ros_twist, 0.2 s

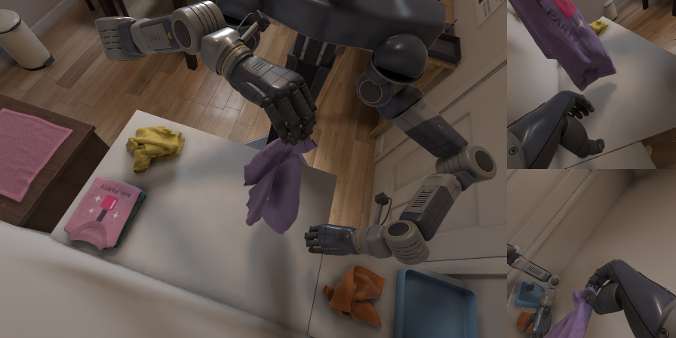R 411 44 1287, 27 66 -70, 27 65 71, 2, tips 16 42 122, 21 59 125, 4 60 124, -13 56 122, -27 58 110. L 471 239 922, -2 9 -100, -17 98 9, 55, tips 15 -12 124, 21 -82 125, 4 -82 125, -13 -82 122, -28 -85 109. Base. Camera 657 34 1615, -41 -9 -91, -37 92 7

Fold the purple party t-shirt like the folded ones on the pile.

right_twist: {linear: {x: 0.027, y: -0.021, z: 0.196}, angular: {x: 0.27, y: -0.13, z: 0.12}}
right_gripper: {position: 0.001}
right_thumb: {thumb_x: 0.000, thumb_y: 0.000, thumb_z: 0.000}
right_index: {index_x: 0.000, index_y: 0.000, index_z: 0.000}
right_middle: {middle_x: 0.000, middle_y: 0.000, middle_z: 0.000}
right_ring: {ring_x: 0.000, ring_y: 0.000, ring_z: 0.000}
right_little: {little_x: 0.000, little_y: 0.000, little_z: 0.000}
left_twist: {linear: {x: 0.000, y: 0.000, z: 0.000}, angular: {x: 0.00, y: 0.00, z: 0.00}}
left_gripper: {position: 0.056}
left_thumb: {thumb_x: 0.000, thumb_y: 0.000, thumb_z: 0.000}
left_index: {index_x: 0.000, index_y: 0.000, index_z: 0.000}
left_middle: {middle_x: 0.000, middle_y: 0.000, middle_z: 0.000}
left_ring: {ring_x: 0.000, ring_y: 0.000, ring_z: 0.000}
left_little: {little_x: 0.000, little_y: 0.000, little_z: 0.000}
cmd_vel: {linear: {x: 0.000, y: 0.000}, angular: {z: 0.00}}
